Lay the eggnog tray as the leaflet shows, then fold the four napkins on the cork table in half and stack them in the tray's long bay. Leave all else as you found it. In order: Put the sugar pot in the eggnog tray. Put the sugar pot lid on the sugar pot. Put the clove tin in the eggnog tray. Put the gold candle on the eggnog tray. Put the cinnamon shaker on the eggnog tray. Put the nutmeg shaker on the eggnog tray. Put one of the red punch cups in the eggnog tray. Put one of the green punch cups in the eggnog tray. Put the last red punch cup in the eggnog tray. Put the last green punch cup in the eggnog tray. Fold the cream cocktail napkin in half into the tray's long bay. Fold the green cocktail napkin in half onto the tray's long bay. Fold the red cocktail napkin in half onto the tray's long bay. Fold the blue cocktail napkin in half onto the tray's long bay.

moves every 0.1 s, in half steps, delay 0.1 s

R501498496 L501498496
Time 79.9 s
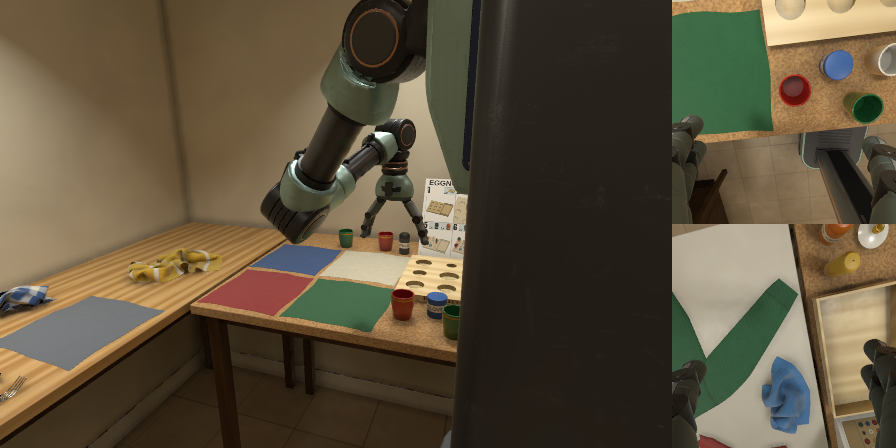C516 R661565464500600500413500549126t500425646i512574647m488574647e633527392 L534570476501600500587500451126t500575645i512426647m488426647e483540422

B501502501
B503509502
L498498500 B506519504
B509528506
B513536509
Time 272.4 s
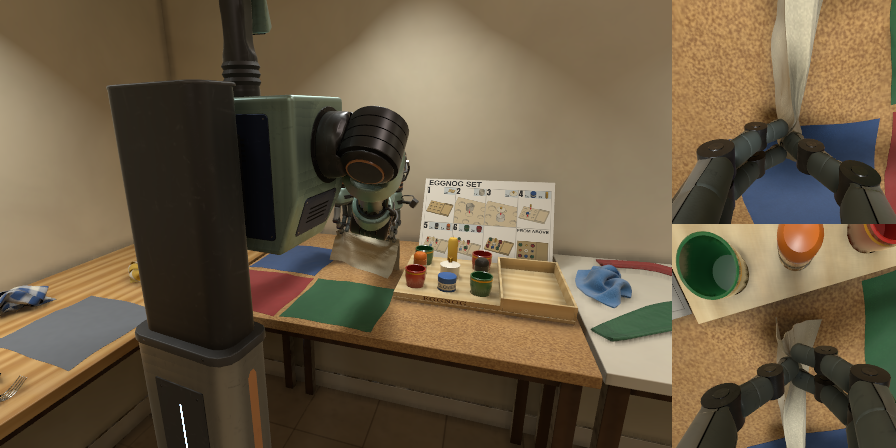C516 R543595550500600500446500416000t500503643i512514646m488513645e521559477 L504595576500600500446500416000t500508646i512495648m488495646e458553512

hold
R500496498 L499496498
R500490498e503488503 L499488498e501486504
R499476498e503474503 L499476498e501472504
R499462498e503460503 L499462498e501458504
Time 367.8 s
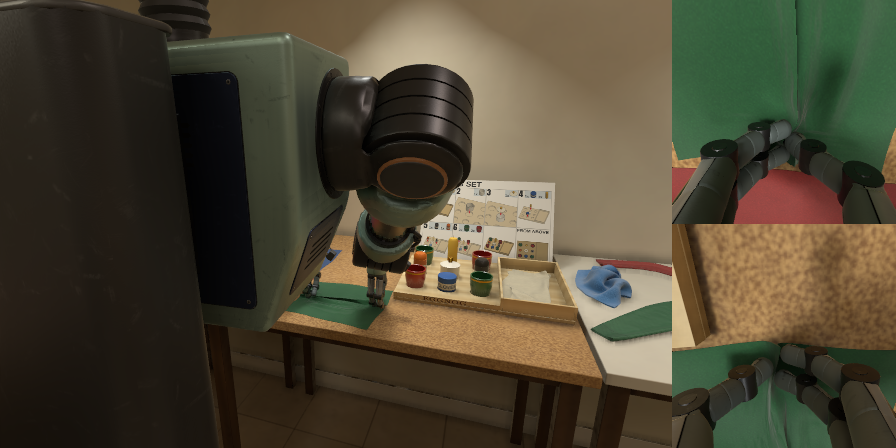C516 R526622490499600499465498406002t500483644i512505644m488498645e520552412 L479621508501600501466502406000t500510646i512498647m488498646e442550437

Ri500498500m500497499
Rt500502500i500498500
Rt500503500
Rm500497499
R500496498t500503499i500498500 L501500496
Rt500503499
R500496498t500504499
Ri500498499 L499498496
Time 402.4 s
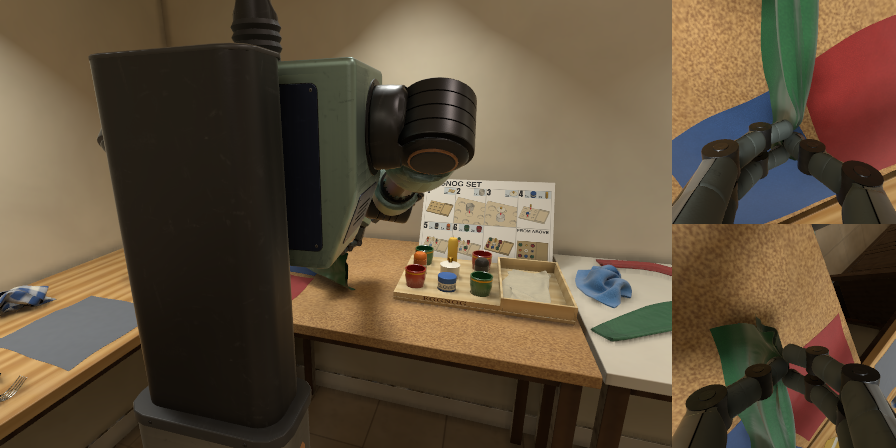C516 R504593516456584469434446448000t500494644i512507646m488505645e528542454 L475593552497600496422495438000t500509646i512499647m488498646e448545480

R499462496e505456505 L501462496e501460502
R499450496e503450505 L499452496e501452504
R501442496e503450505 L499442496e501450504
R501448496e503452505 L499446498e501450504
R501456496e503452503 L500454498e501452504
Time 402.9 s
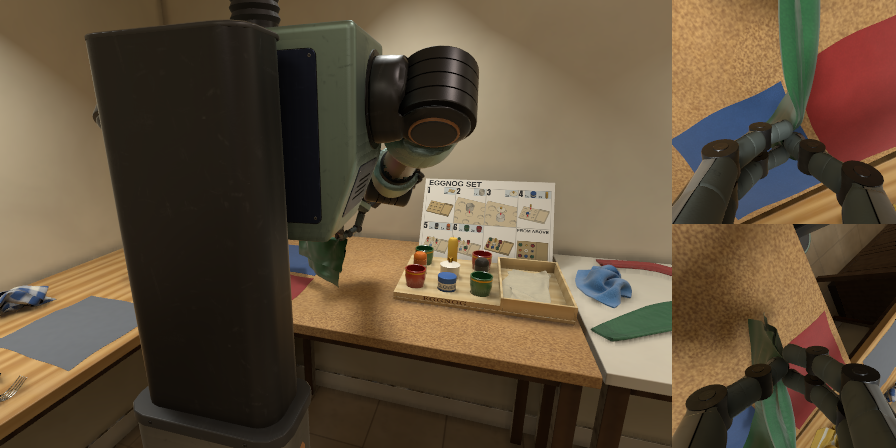C516 R503581516456584469434446448000t500494644i512507646m488505645e528533454 L475581552497600496422496438000t500509646i512499647m488498646e448536480

R500460494e503454503 L501460496e501454504
R499458496e505452503 L501458496e499454504
R499458496e505450505 L499458496e499454504
R501458496e505452505 L499458496e499454504
R501458496e505452503 L499458498e499454504
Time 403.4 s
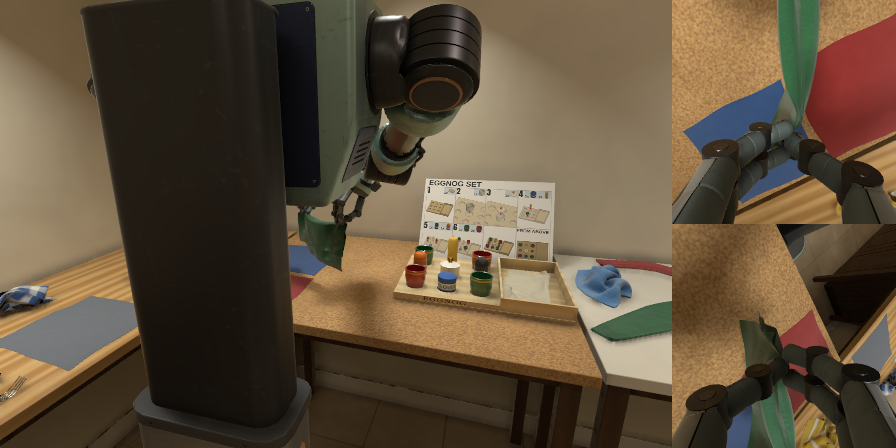C516 R503570516456584468434446448000t500494644i512507646m488505645e528522454 L475570552497600496422495438000t500509646i512499647m488498646e448525480

R501458496e505454503 L499458498e499454504
R501460496e505454503 L499460496e499454504
R500468494e505452503 L501468496e500456502
R500482494e505464503 L501482496e500466502
hold
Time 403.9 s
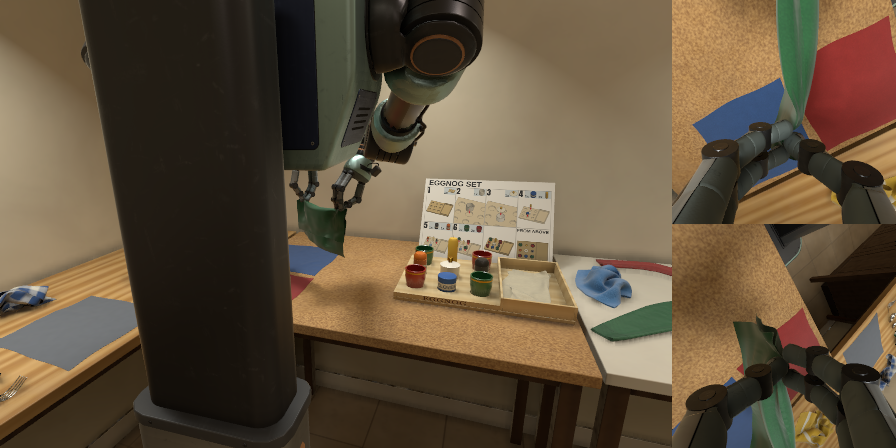C516 R503561516456584468434446448000t500494644i512507646m488505645e528511454 L475561552497600496422496438000t500509646i512499647m488498646e448514480

hold
hold
hold
hold
hold
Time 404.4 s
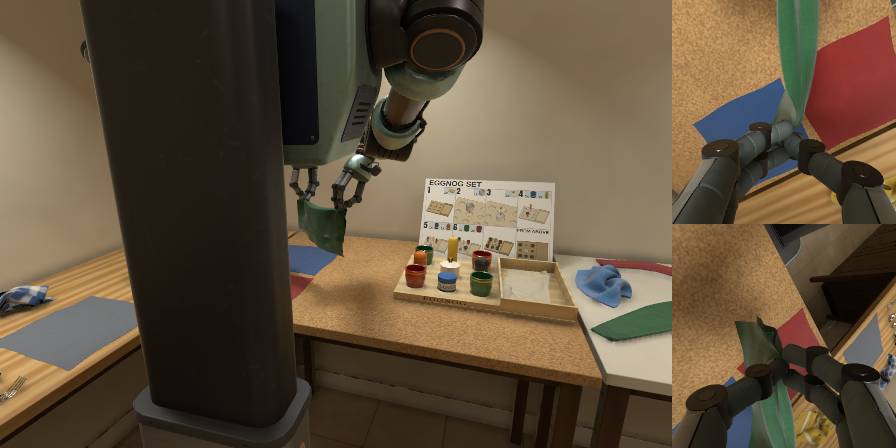C516 R503561516456584469434446448000t500494644i512507646m488505645e528510454 L475561552497600496422495438000t500509646i512499647m488498646e448513479

hold
hold
hold
hold
hold
hold
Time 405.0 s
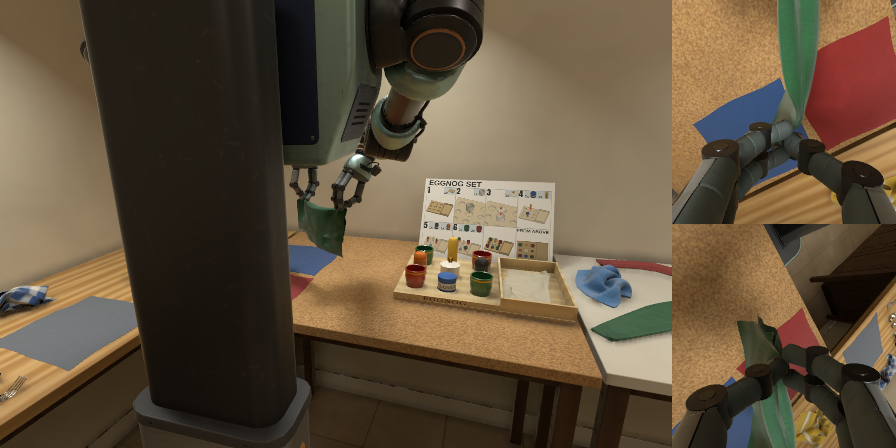C516 R503561516456584469434446448000t500494644i512507646m488505645e528510454 L475561552497600496422495438000t500509646i512499647m488498646e448513479

hold
B501500498
B503502492
B507505483
B511507473
B515509463
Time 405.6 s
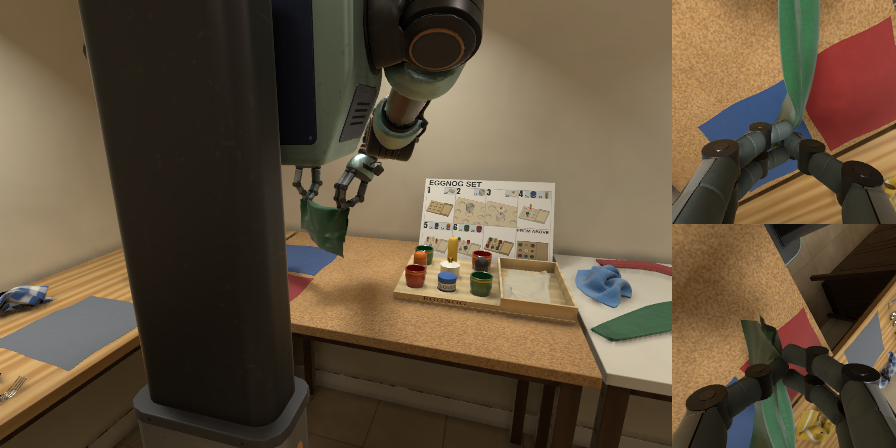C516 R506560516455584470433446449000t500494644i512507646m488505645e529510454 L479560553497600497420496440000t500509646i512499647m488498646e450513482

B518511455
B521513447
R501498496 B524515441
B527516434
B529517429
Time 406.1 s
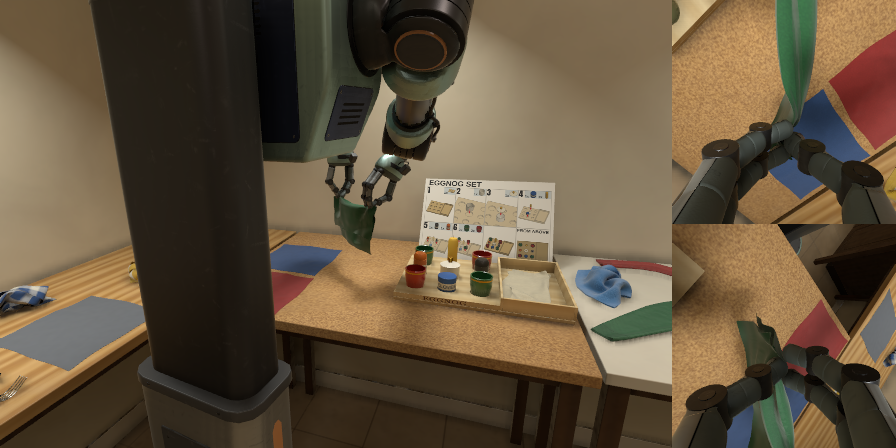C516 R527561520450584478425446462000t500495644i512507646m488505645e538510455 L506561561496600497411495455000t500509646i512499647m488498646e466513496

B531518423
B532518421
B532518421
B533519418
B532519420
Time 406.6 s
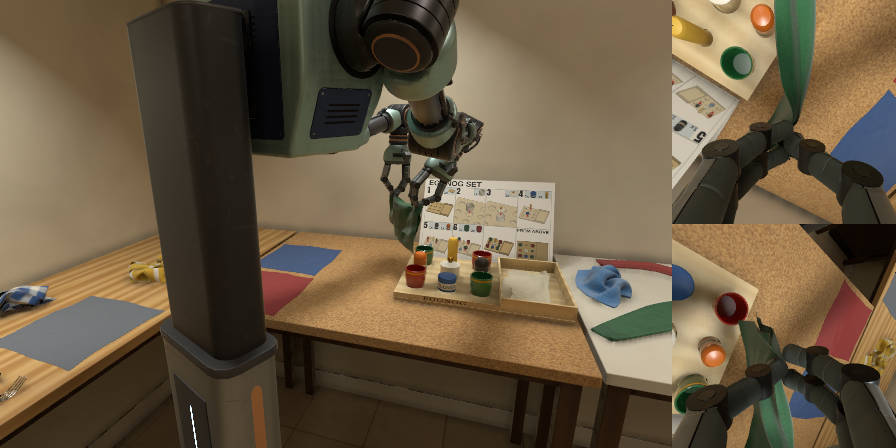C516 R560561518446584493417446485000t500495644i512507646m488505645e553510452 L552561563496600498402495482000t500509646i512499647m488498646e495513512

B531518422
B531517424
B528516430
B526515435
B523514442
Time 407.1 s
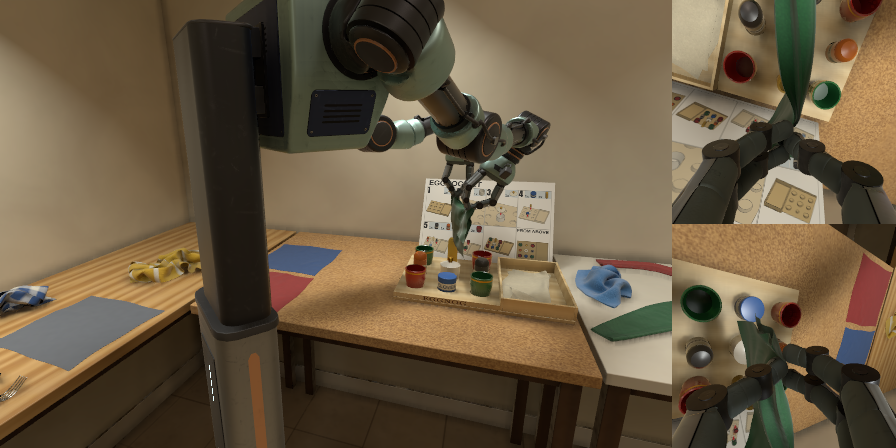C516 R592561506447584509417446510000t500495644i512507646m488505645e566510445 L597561552495600499401495511000t500509646i512499647m488498646e527513519

B520513449
B518511456
B514509466
B510506475
B506504484
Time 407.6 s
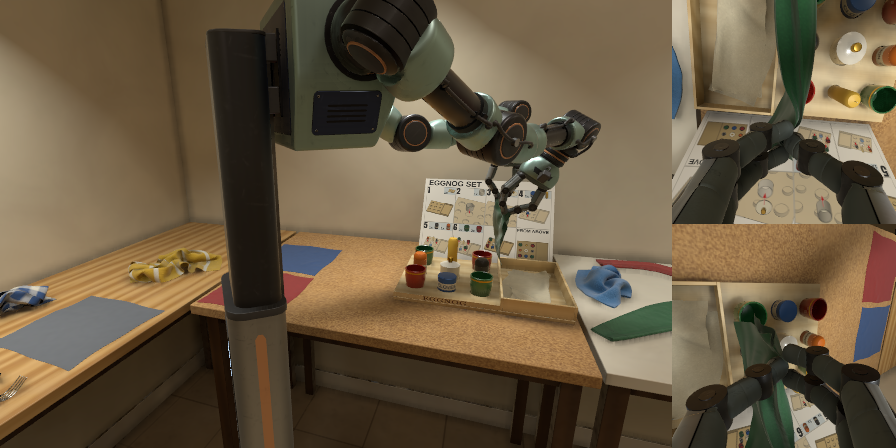C516 R610561494449584519420446525000t500495644i512507646m488505645e573510439 L624561538495600500405495529000t500509646i512499647m488498646e549513519

B502502493
hold
hold
hold
hold
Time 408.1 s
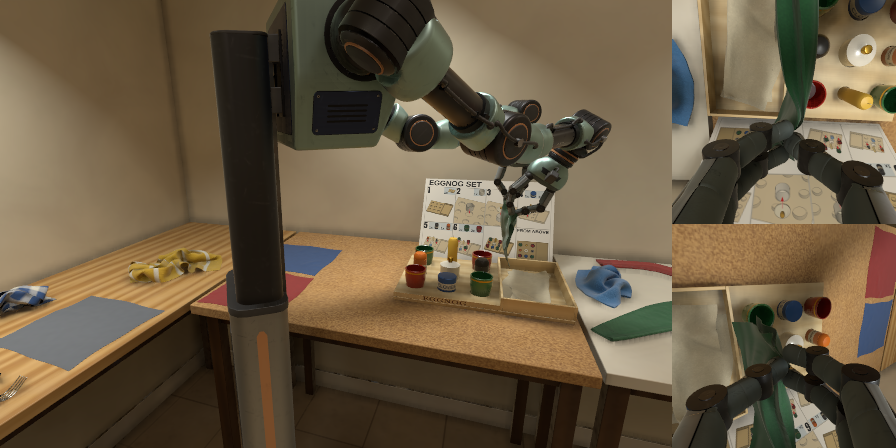C516 R612560492450584520420446527000t500495644i512507646m488505645e573510438 L627560535495600500405495532000t500509646i512499647m488498646e552513519

hold
hold
hold
hold
hold
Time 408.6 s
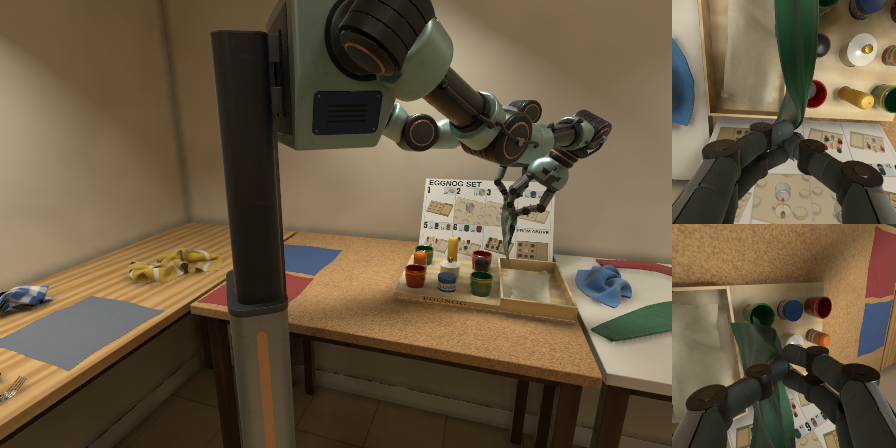C516 R613561492450584520420446527000t500495644i512507646m488505645e574510438 L627561535495600500405495532000t500509646i512499647m488498646e552513519

hold
hold
hold
hold
hold
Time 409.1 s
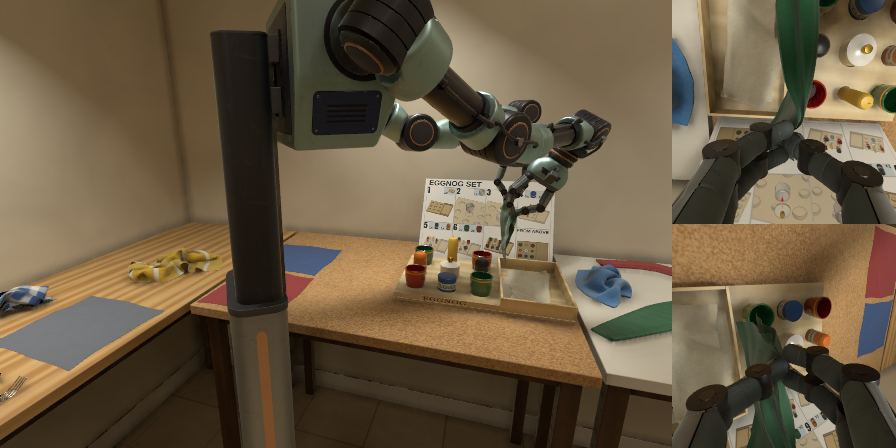C516 R612561492450584520420446527000t500495644i512507646m488505645e574510438 L627561535495600500405495532000t500509646i512499647m488498646e552513519

hold
R497500497 L496500499
R497512497e506506500 L496510499e503506503
R497526497e506522500 L496526499e503522503
R497538497e504534499 L497540497e504534501
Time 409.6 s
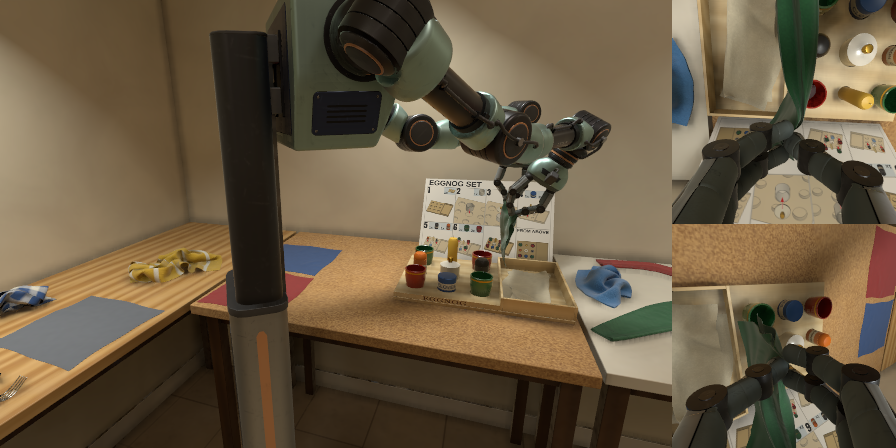C516 R612562492450584520420446527000t500495644i512507646m488505645e574511438 L627562535495600500405496532000t500509646i512499647m488498646e552514519

R499548498e506534500 L499548498e503536503
R497548497e506536500 L499548498e503538503
R497544497e504536499 L496544499e503538503
R496538499e504536499 L496538499e503536503
R496538499e504534499 L496538499e503536503
